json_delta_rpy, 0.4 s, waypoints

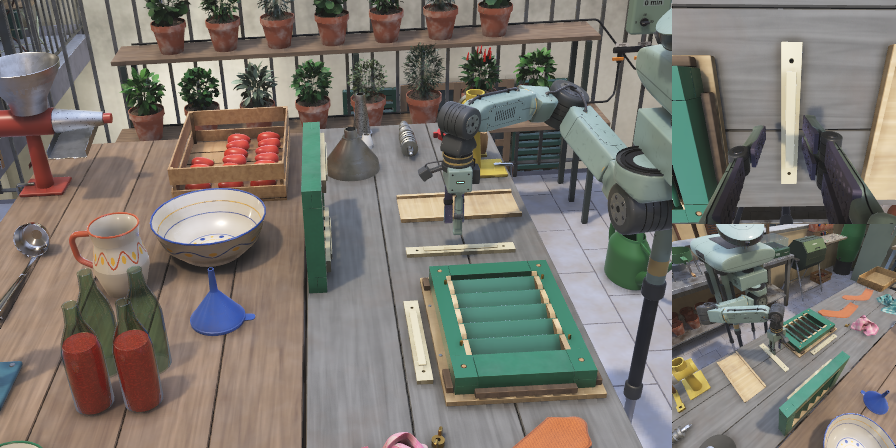R 588 -132 949, 0 -1 -100, -1 -100 1, 42. Base. Camera 866 1417 1848, 0 -87 -50, -100 3 -5

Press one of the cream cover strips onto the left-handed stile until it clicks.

{"arm": {"position": {"x": 0.8, "y": -12.2, "z": -25.0}, "rotation": {"roll": 0.6, "pitch": 0.0, "yaw": 0.0}}, "base": {"forward": -0.1, "left": 0.0, "turn_left": 0.0}}
